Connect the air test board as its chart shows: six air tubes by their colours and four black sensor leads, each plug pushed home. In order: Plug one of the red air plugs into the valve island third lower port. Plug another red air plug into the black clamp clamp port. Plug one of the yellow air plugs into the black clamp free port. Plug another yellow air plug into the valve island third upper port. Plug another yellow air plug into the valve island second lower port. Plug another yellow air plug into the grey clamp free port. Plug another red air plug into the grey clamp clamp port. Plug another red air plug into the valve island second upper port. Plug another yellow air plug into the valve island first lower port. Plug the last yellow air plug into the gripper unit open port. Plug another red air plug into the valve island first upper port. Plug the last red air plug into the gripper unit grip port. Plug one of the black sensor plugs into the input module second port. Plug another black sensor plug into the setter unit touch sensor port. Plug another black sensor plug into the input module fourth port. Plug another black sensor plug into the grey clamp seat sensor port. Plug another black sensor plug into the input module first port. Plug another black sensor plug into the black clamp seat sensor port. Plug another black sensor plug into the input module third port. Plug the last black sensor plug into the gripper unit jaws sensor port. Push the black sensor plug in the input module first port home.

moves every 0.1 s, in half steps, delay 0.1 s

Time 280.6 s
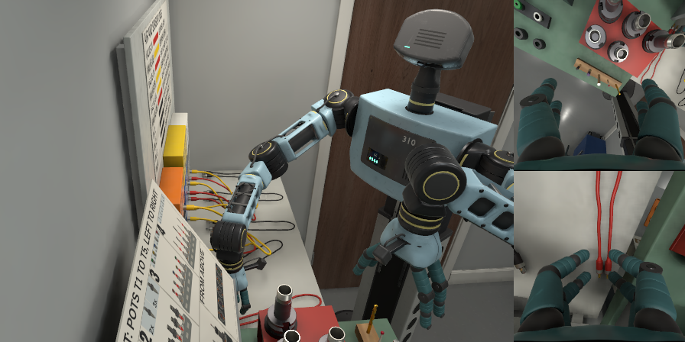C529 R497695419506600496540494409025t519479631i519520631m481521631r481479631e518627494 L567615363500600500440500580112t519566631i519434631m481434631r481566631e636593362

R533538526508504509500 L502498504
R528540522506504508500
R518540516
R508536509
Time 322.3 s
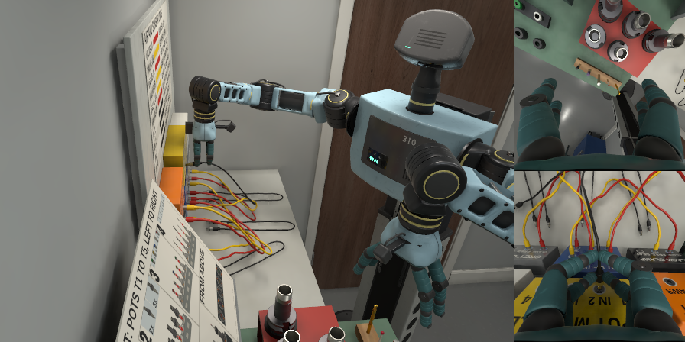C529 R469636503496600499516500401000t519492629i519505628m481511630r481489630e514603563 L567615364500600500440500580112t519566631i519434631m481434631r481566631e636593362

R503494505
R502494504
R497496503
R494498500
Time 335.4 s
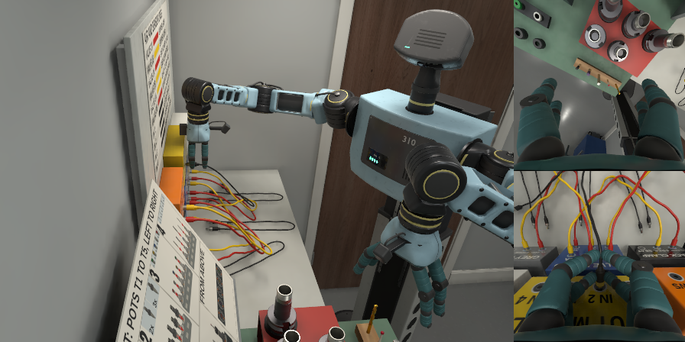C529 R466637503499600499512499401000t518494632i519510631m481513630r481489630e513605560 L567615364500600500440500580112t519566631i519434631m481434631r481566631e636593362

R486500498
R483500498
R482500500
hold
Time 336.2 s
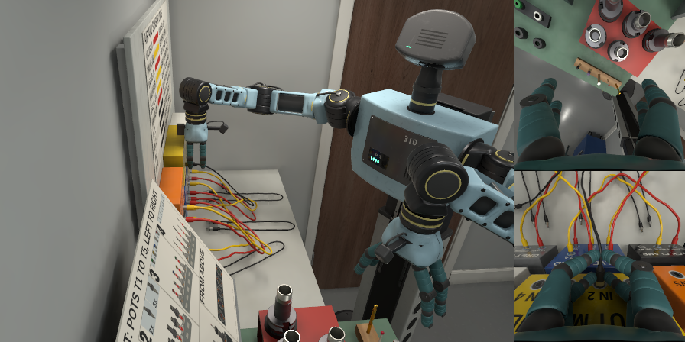C529 R464637503499600499512500401000t518494632i519510631m481513630r481489630e512605558 L567615364500600500440500580112t519566631i519434631m481434631r481566631e636593362

hold
R494498500t500520488i500472483m500475486r500523487
R499496502t500510493i500482490m500484492r500514493
Rt500495498i500500498m500499499r500499499
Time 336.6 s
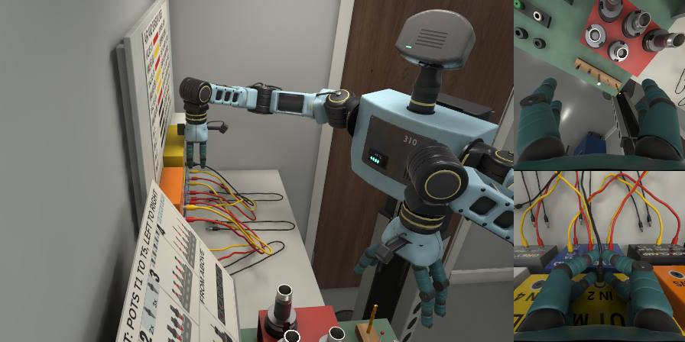C529 R464637503499600499512500401000t518494632i519510631m481513630r481489630e512605559 L567615364500600500440500580112t519566631i519434631m481434631r481566631e636593362

R499494502t500486499i500510500m500507500r500491501
R507482504t500486500i500512501m500508501r500490502
R522470511t500488501i500512501m500508501r500490502
R544472547500502497500t500496501i500506501m500504501r500496501
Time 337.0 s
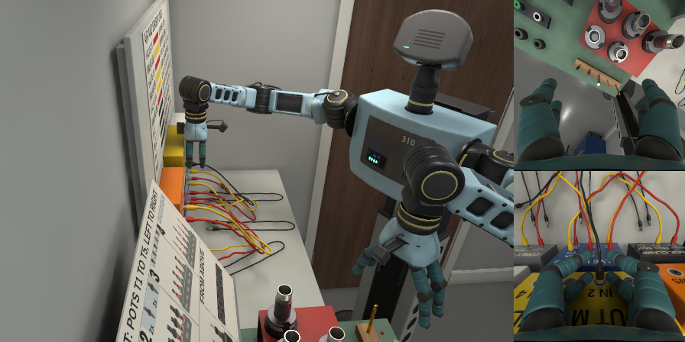C529 R464635503498600499512499401020t518481631i519518631m481518631r481482631e512605559 L566616364500600500440500580112t519566631i519434631m481434631r481566631e636593362

R561480585501502493500i500502500
R569492619502502489500t500501500
R573502636501502487500t500502499i500498499m500498499r500503499
R576508641502502486500t500501500i500499500m500499500r500501500
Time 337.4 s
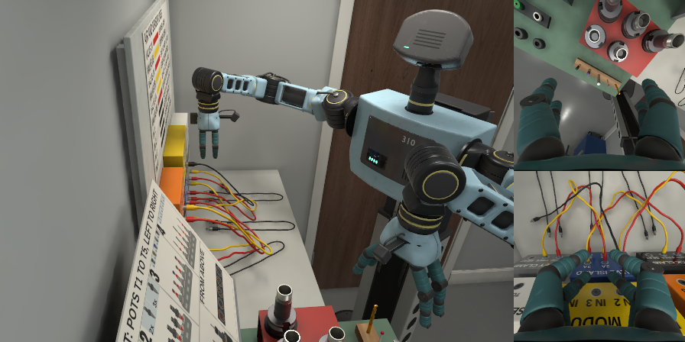C529 R475633520502600500511499401025t518479631i519521631m481521631r481479631e525596575 L567615364500600500440500580112t519566631i519434631m481434631r481566631e636593362

R579516638500502484500t500501500m500499500r500502500e620422576
R586530629502502483500t500504499i500494498m500494498r500506498
R593546619502502483500t500504500i500496500m500496500r500504500
R600566604503502481500t500503499i500496499m500496499r500504499
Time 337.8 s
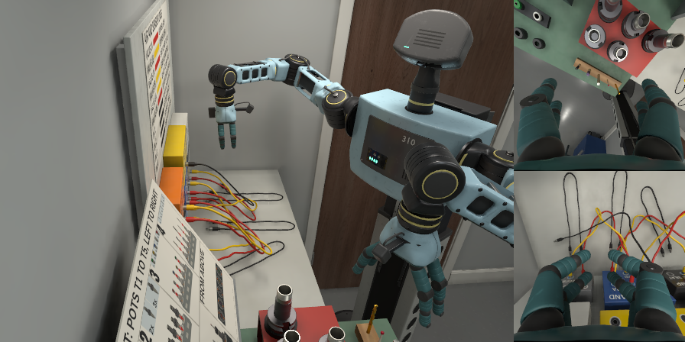C529 R489638543511599500510499400018t518483630i519517630m481517630r481483630e546583587 L567615364500600500440500580112t519566631i519434631m481434631r481566631e636593362

R605580589502502480500t500505499i500492498m500492498r500509498
R607590578502502480500t500504501i500497501m500497501r500503501
R607596569500502482500t500503501r500503501
R605598563502502483500t500503501i500499502m500499502r500501502
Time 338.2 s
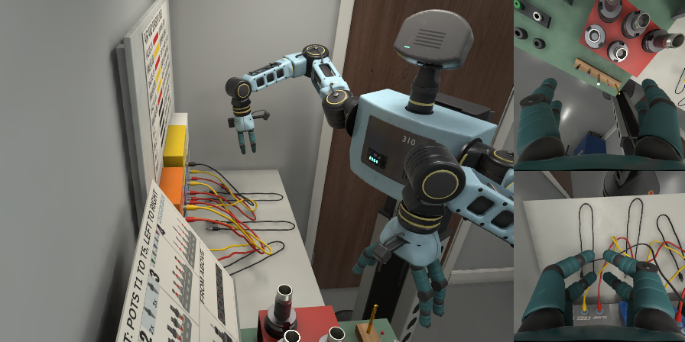C529 R507653557522598501509499400010t518487631i519513630m481513630r481488631e561577590 L567615364500600500440500580112t519566631i519434631m481434631r481566631e636593362

R600600556502502486500t500501500i500499500m500499500r500502500
R591600545502502489500t500506498i500491497m500491497r500509497e523496501
R579602534502502491500t500503499i500496499m500496499r500504499
R567602524t500507497i500490496m500490496r500510496
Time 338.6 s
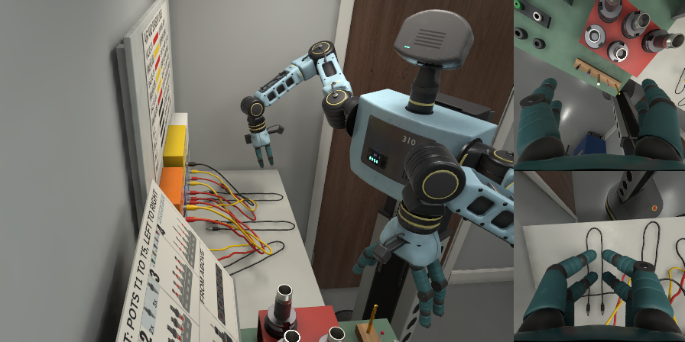C529 R522669565528596501507499400003t518490630i519510630m481510630r481492630e565575590 L567615364500600500440500580112t519566631i519434631m481434631r481566631e636593362

R558602516t500500501i500500501m500499500r500501500
R553602512t500504498i500493497m500493497r500508497
R547594510t500499501i500500501m500499500r500501500
R534564506t500498501i500503501m500502501r500496501
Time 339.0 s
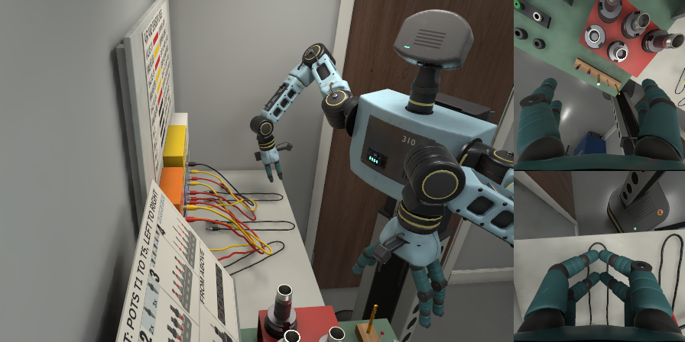C529 R531687568530595501507499400000t518493630i519506629m481507630r481495630e561577590 L567615364500600500440500580112t519566631i519434631m481434631r481566631e636593362

R519532503i500504502
Rm500502501r500497501
R503500500500500500500
hold
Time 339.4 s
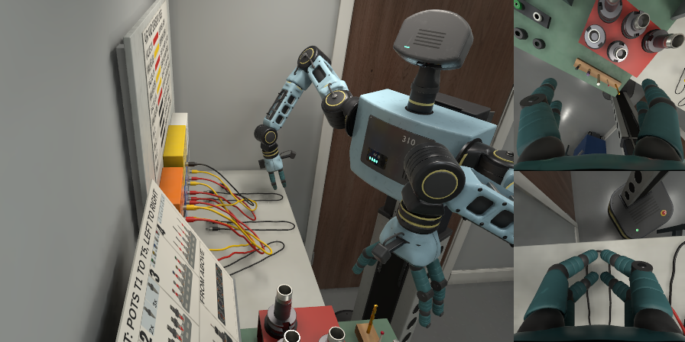C529 R534693568530595502507499400003t518490631i519509631m481509631r481491631e558579590 L567615364500600500440500580112t519566631i519434631m481434631r481566631e636593362

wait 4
R500500500
hold
hold
hold
R501520498
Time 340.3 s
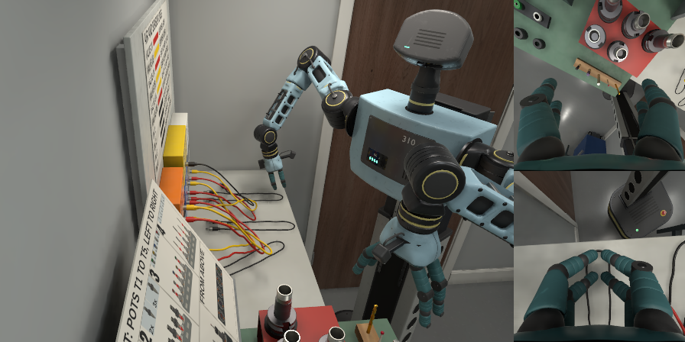C529 R534693568530595502507499400003t518490631i519510631m481509631r481490631e558580590 L567615364500600500440500580112t519566631i519434631m481434631r481566631e636593362

R501538498e477526501
R502548501500498500500
R503546503
R503540503
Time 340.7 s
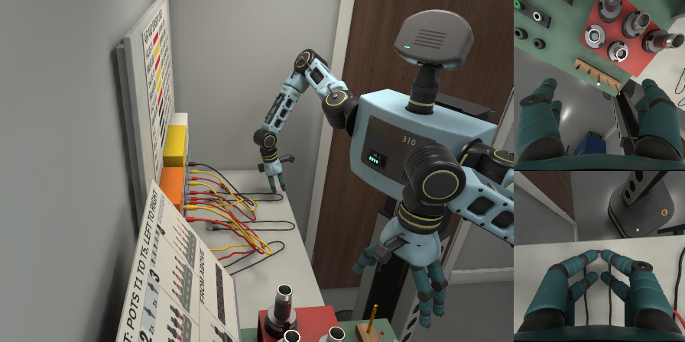C529 R534699568531595502507499400003t518490631i519510631m481509631r481490631e553584590 L567615364500600500440500580112t519566631i519434631m481434631r481566631e636593362

R507532501
R521520500
R538510502
R551506505r500499501
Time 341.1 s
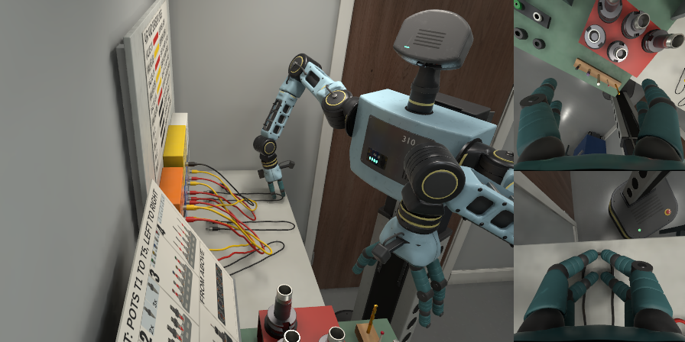C529 R535704568530595502508499400003t518490631i519510631m481509630r481491630e550586590 L567615364500600500440500580112t519566631i519434631m481434631r481566631e636593362

R559506506
R560506507m500503502r500497502
R560506507r500496502
R561514506r500495502e504498501
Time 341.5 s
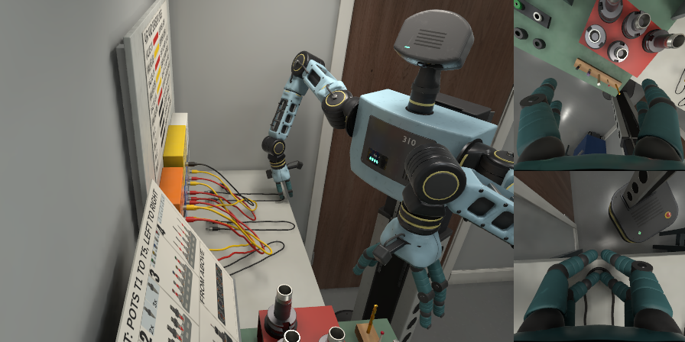C529 R544704569529596502508500400003t518490631i519510631m481508630r481493630e553582590 L567615364500600500440500580112t519566631i519434631m481434631r481566631e636593362

R563522507m500504503r500494503e499506502
R568524507m500505503
R573524508m500506504
R568508507e484494494
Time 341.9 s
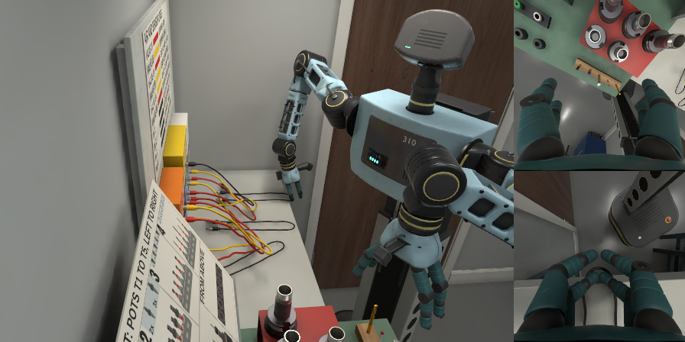C529 R553707570529596502508499400003t518490631i519510631m481507631r481491631e554583590 L567616363500600500440500580112t519566631i519434631m481434631r481566631e636593362

R570502505501500498500m500506502e478490492
R570502502e480496493
R570502502e487498497
R568504504m500503500e493504499
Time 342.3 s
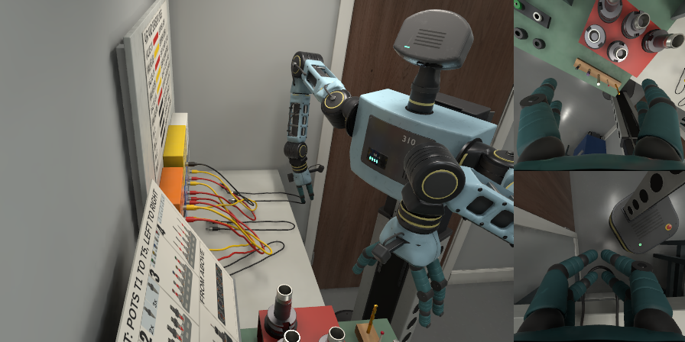C529 R566708571530595502508500400003t518490631i519510631m481511632r481490632e551582589 L567615364500600500440500580112t519566631i519434631m481434631r481566631e636593362

R564502506m500502500e497506500
R537498503r500498500e491500498
R507488501m500500499e487486494
R484468500m500498499r500500499
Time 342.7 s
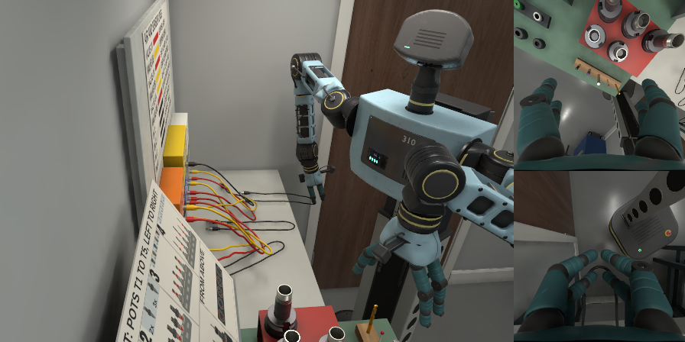C529 R575708572530595502508500400003t518490631i519510631m481513632r481488632e550582588 L567615364500600500440500580112t519566631i519434631m481434631r481566631e636593362

R476448497m500497499r500502499
R470428498
R470422498
R480440498
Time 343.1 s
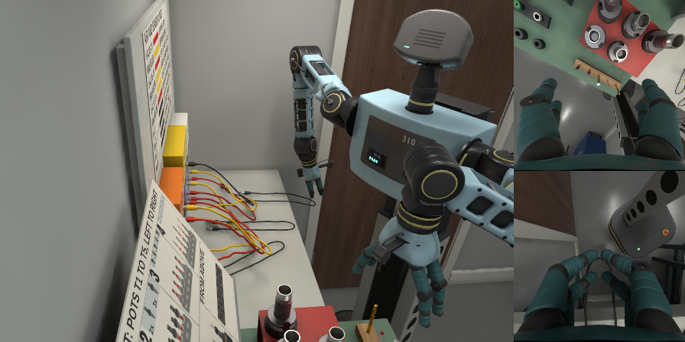C529 R571701571530595502508500400003t518490631i519510631m481511631r481489631e549574586 L567615364500600500440500580112t519566631i519434631m481434631r481566631e636593362

R490468499r500501500
hold
hold
hold
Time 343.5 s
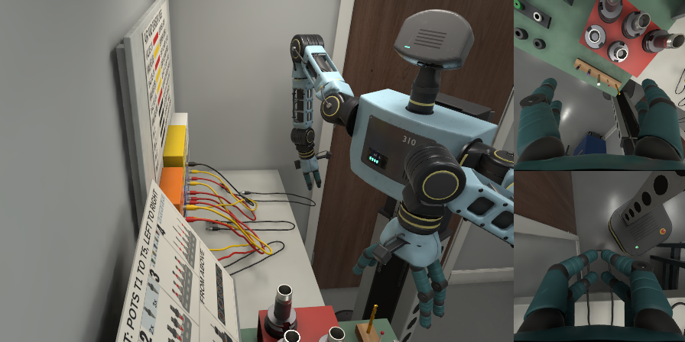C529 R568693571530595502508500400003t518490631i519510631m481510631r481490631e548565582 L567615364500600500440500580112t519566631i519434631m481434631r481566631e636593362

hold
R456478504500520503500t500489500i500511500m500511500r500489500e502472483
R410456506501542508500e524452479
R370442509501558511500e553450485
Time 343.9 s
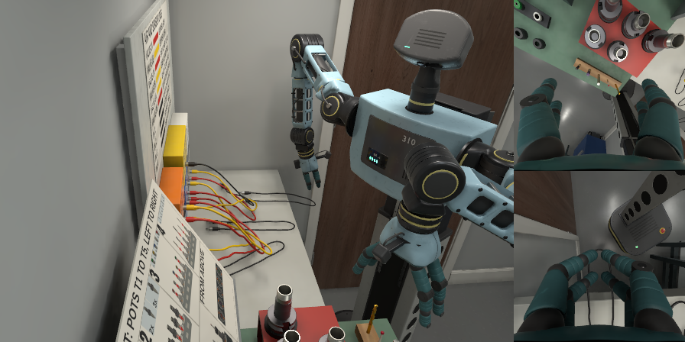C529 R565691572530595501502500400012t518486631i519514631m481514631r481487631e549562580 L567615364500600500440500580112t519566631i519434631m481434631r481566631e636593362

R356442507499564513500
R350450507499568513500
R347462507499570513500
R345474507502572513500
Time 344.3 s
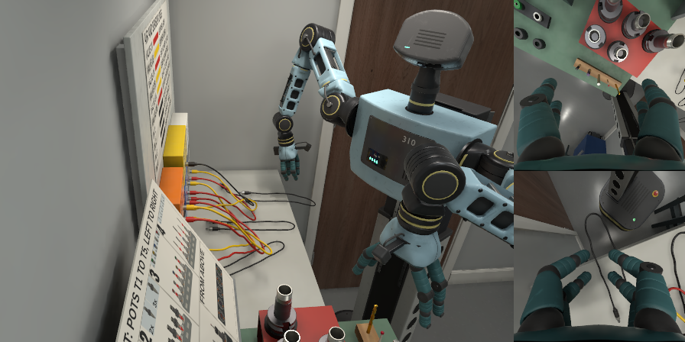C529 R543683573523597494470501405025t518480631i519520631m481521631r481480631e557558579 L567615364500600500440500580112t519566631i519434631m481434631r481566631e636593362

R342482508504572511500
R340486506506570511500
R342490508508570509500
R352500506508562509500
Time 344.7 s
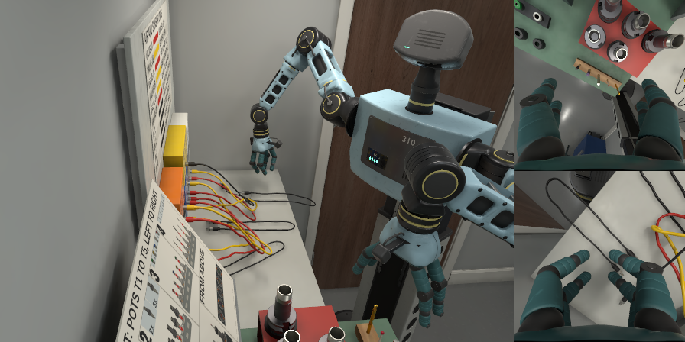C529 R512679574512599488430500429025t518479631i519521631m481521631r481479631e550565582 L567615364500600500440500580112t519566631i519434631m481434631r481566631e636593362

R361512503506554508500
R375524503506542505500
R388532503506532505500
R424526502505520504500
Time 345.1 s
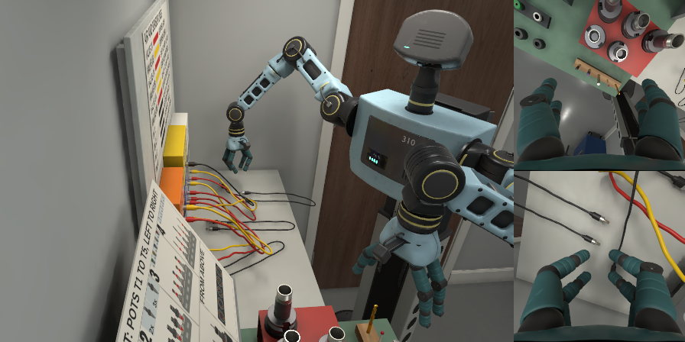C529 R491681575507599489413500451025t518479631i519521631m481521631r481479631e542572582 L567615364500600500440500580112t519566631i519434631m481434631r481566631e636593362

hold
R490504499
hold
hold
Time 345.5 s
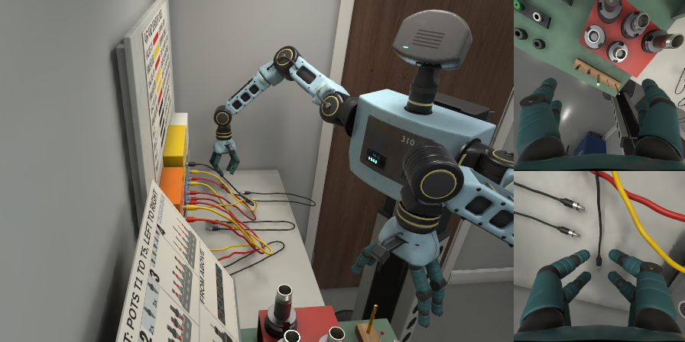C529 R481684575505599490409500459025t518479631i519521631m481521631r481479631e536579581 L566615364500600500440500580112t519566631i519434631m481434631r481566631e636593362

hold
R497520503497502500500
R498538506496502499500
R496552507496502499500
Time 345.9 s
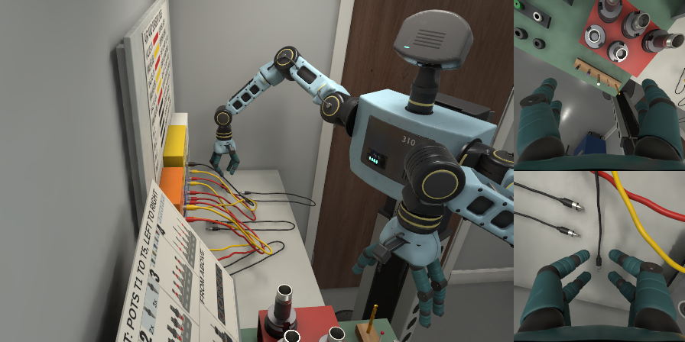C529 R481686575504599489409500459025t518479631i519521631m481521631r481479631e535581581 L567615364500600500440500580112t519566631i519434631m481434631r481566631e636593362

R498556509496502499500
R498556509496500499500
R499552507496500499500
R502546504
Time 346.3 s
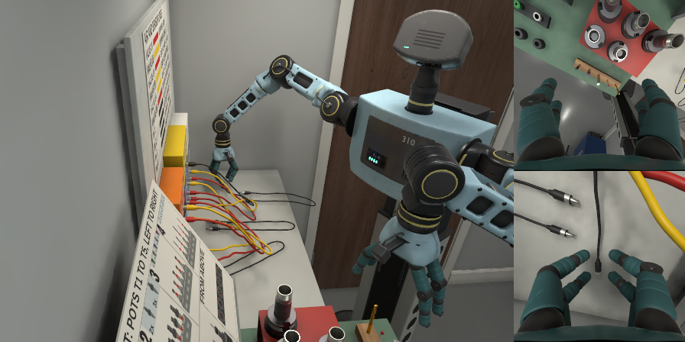C529 R480696576506599486408500460025t518479631i519521631m481521631r481479631e532589581 L567615364500600500440500580112t519566631i519434631m481434631r481566631e636593362

R503538500
R504532498
R505528497i500499500m500499500r500501500
R505518497t500504499i500494498m500494498r500506498
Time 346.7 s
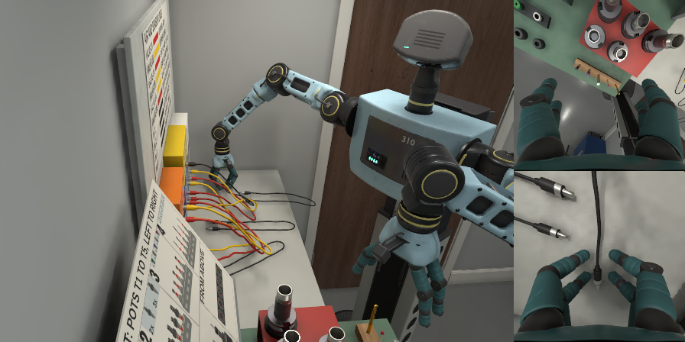C529 R480702577506599485408500460025t518479631i519521631m481521631r481479631e530593580 L567615364500600500440500580112t519566631i519434631m481434631r481566631e636593362

Rt500502500i500497500m500497500r500503500
Rt500503500i500495499m500495499r500505499
Rt500503501i500498501m500498501r500502501
Rt500502499i500497499m500496499r500503499
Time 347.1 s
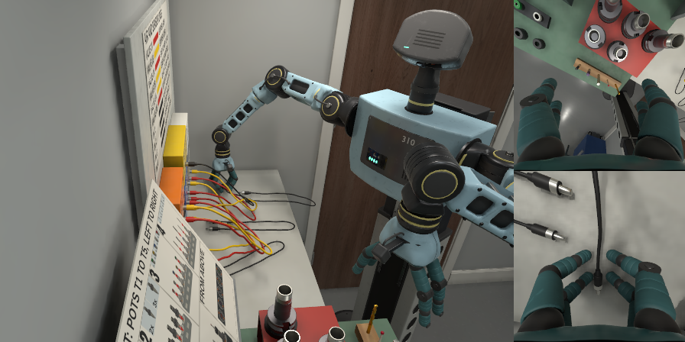C529 R480705576506599485408500460018t518482631i519517630m481517631r481483631e530595580 L567615364500600500440500580112t519566631i519434631m481434631r481566631e636593362

Rt501500500i500501500m500501500r500499500
Rt500501500i500500501m500500501r500500501
Rt500503501i500498501m500498501r500502501
Rt500502499i500496499m500496499r500504499
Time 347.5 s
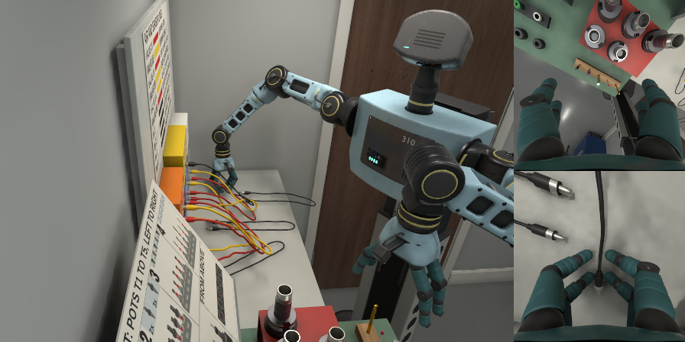C529 R480705576506599485408500460016t519484631i519516631m481516631r481484631e530595580 L567615364500600500440500580112t519566631i519434631m481434631r481566631e636593362

Rt500505498i500491497m500490497r500509497
Rt500505498i500491497m500490497r500509497
Rt500503500i500495499m500493498r500507498
Rt500502500i500497499m500493498r500508498
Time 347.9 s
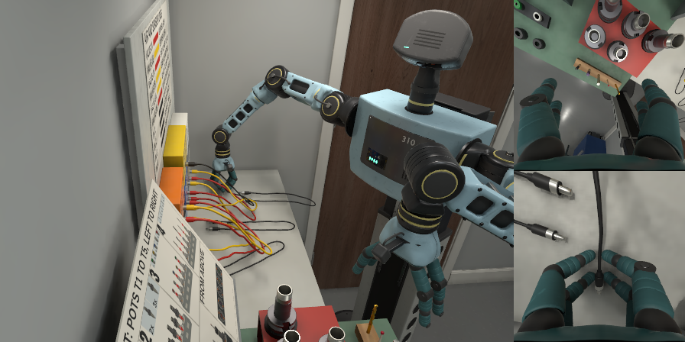C529 R480705576506599485408500460005t519488629i519509629m481512631r481487631e530595580 L567615364500600500440500580112t519566631i519434631m481434631r481566631e636593362

Rt500502500i500497499m500492497r500509497
hold
Rt500502499i500496499
Rm500491497r500509497
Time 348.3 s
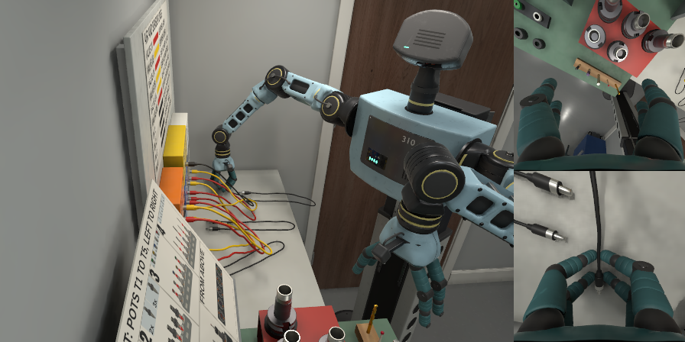C529 R480705576506599485408500460002t519490630i519508629m481512631r481487631e530595580 L567615364500600500440500580112t519566631i519434631m481434631r481566631e636593362

hold
hold
R502494501
R503486500t500505499i500493497m500487495r500514495
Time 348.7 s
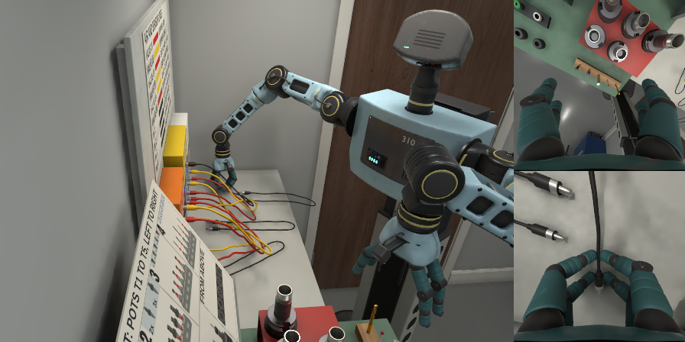C529 R480705576506599485408500460001t519490630i519507629m481512631r481487631e530595580 L567615364500600500440500580112t519566631i519434631m481434631r481566631e636593362

R503472500t500507497i500489495m500484493r500517493
R503460500
R503468500t500507497m500483493r500518493
R503480500r500517492
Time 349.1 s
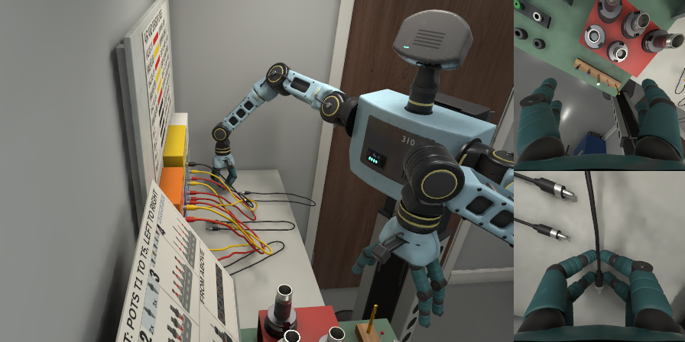C529 R480701576506599486408500460000t519491629i519507629m481512631r481487631e531592580 L567615364500600500440500580112t519566631i519434631m481434631r481566631e636593362

hold
Rm500483492r500517492
hold
hold
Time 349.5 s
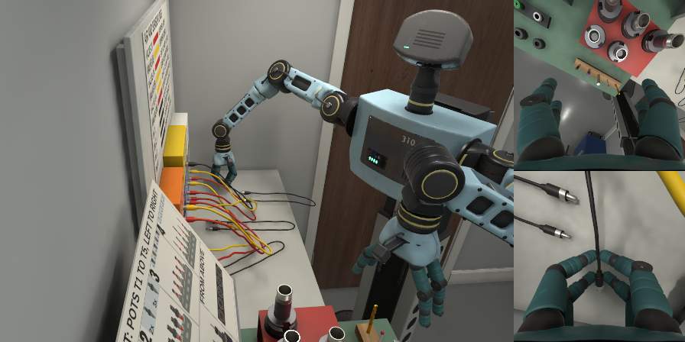C529 R480699576506599485408500460000t519491629i519507629m481512631r481488631e531590581 L567615364500600500440500580112t519566631i519434631m481434631r481566631e636593362

hold
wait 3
R503456497502492501500t500508497i500488494m500482492r500518492
R504414493503484503500
R505380488505470504500r500519491
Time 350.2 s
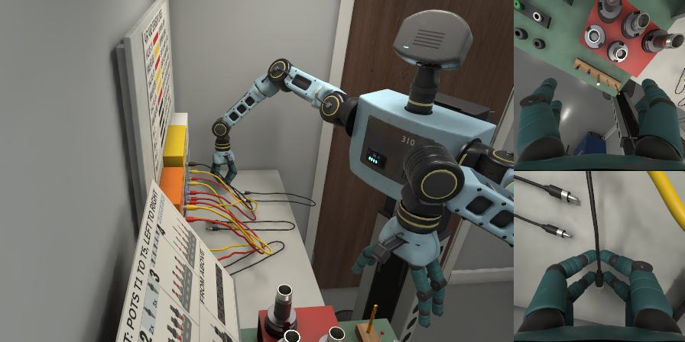C529 R480695576506599486409499458000t519491629i519507629m481512631r481488631e532589581 L566615364500600500440500580112t519566631i519434631m481434631r481566631e636593362

R509368484506460502500m500481491
R508362478507442504500
R509358471509424508500i500487493
R511358467509408511500
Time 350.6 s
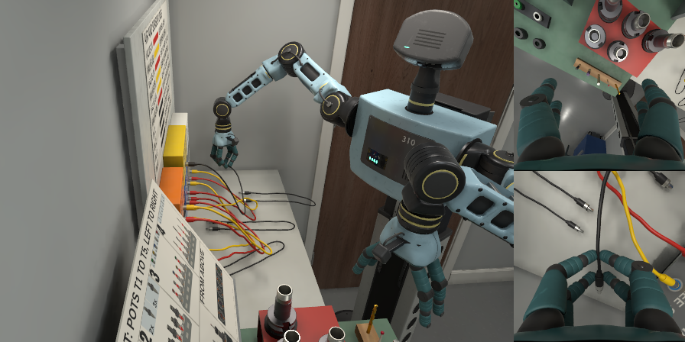C529 R481673573506599492424499435000t519491630i519507629m481512631r481488631e539575582 L567615364500600500440500580112t519566631i519434631m481434631r481566631e636593362

R512360462511400512500
R506364460509396514500e558452498
R496376459505398515500e545470500
R472410459502412513500
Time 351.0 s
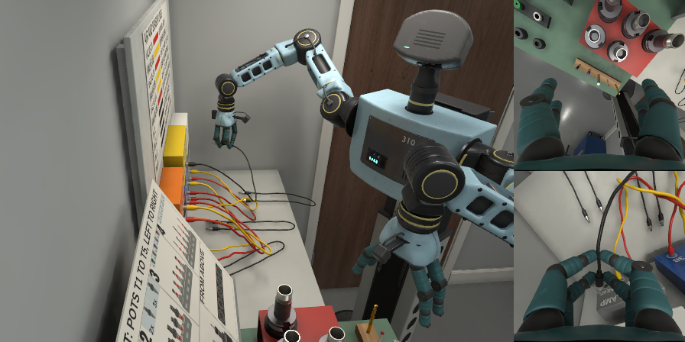C529 R482649567500600500472500404000t519491630i519507629m481512631r481488631e550564581 L567615364500600500440500580112t519566631i519434631m481434631r481566631e636593362

R449450464502432510500
R436484470500458506500
R436504479500478503500
R444510488499490502500
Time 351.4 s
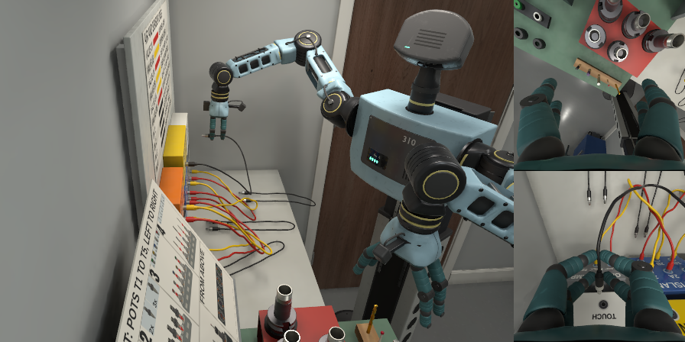C529 R473641561495600500509500400000t519491630i519507629m481512631r481488631e549566582 L567615364500600500440500580112t519566631i519434631m481434631r481566631e636593362

R457510492
R474504496
hold
hold
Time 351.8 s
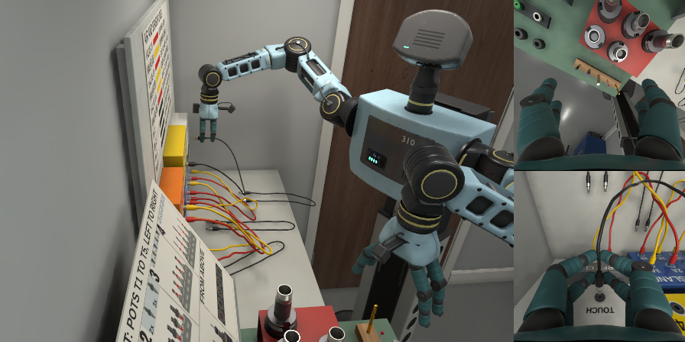C529 R465642559495600499512500401000t519491630i519507629m481512631r481488631e541571581 L567615364500600500440500580112t519566631i519434631m481434631r481566631e636593362

hold
hold
hold
R500500500500500503500
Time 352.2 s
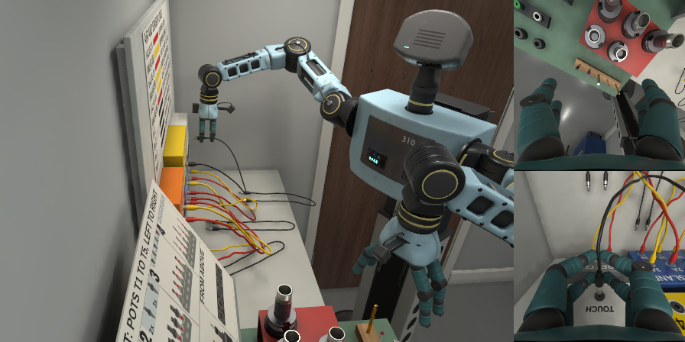C529 R465642559494600499512500401000t519491630i519507629m481512631r481488631e541571581 L567615364500600500440500580112t519566631i519434631m481434631r481566631e636593362

R494500500500502506500
R490500499500502506500
R489500498500502506500
R489502498
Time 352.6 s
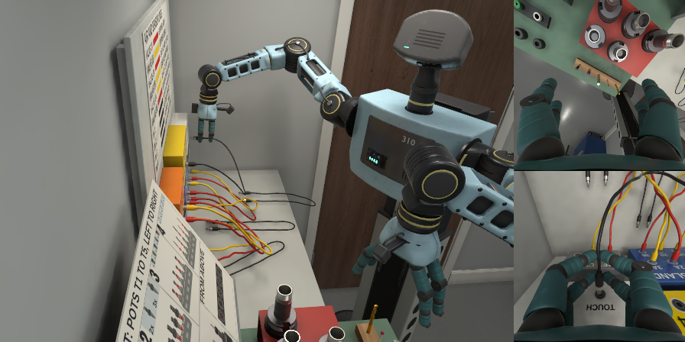C529 R464643559492600499511500401000t519491630i519507629m481512631r481488631e541571581 L567615364500600500440500580112t519566631i519434631m481434631r481566631e636593362

R491504498
R493502499
R493500499
hold
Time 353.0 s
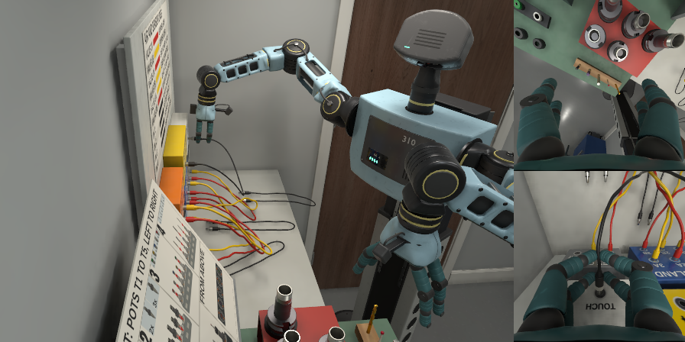C529 R462643559491600499511500401000t519491630i519507629m481512631r481488631e539573581 L567615364500600500440500580112t519566631i519434631m481434631r481566631e636593362

R493500499
hold
R499500502
hold
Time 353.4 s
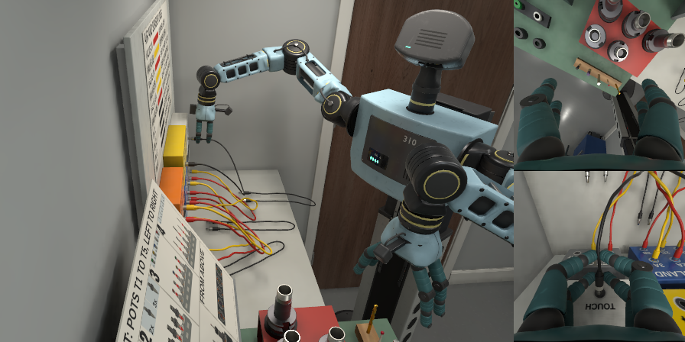C529 R462643559491600499511500401000t519491630i519507629m481512631r481488631e539573581 L567615364500600500440500580112t519566631i519434631m481434631r481566631e636593362

R499498502
hold
hold
hold
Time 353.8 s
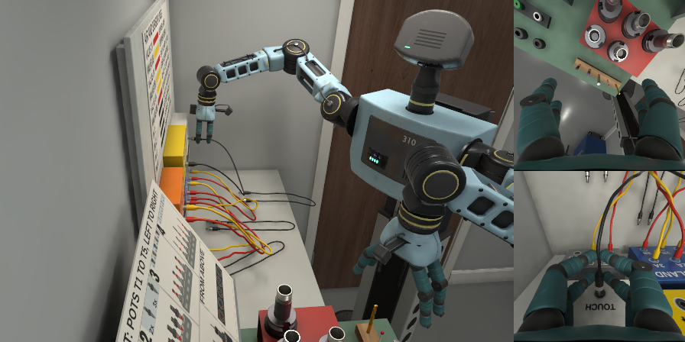C529 R462643559491600499511500401000t519491630i519507629m481512631r481488631e539573581 L567615364500600500440500580112t519566631i519434631m481434631r481566631e636593362

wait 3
R500496500
R503496500498500499500
R501498498
R500500497
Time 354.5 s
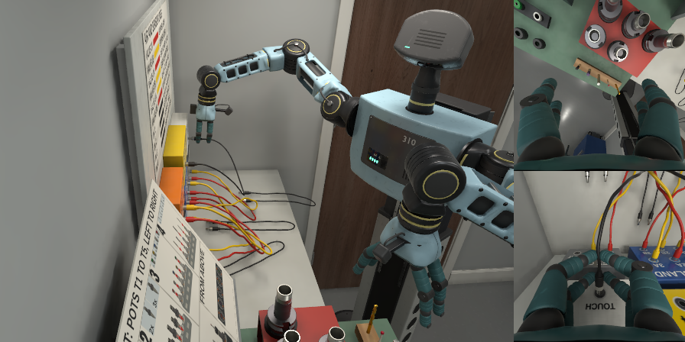C529 R463643559491600499511500401000t519491630i519507629m481512631r481488631e539573581 L567615364500600500440500580112t519566631i519434631m481434631r481566631e636593362

R498500499
R496498499
R493498499
hold
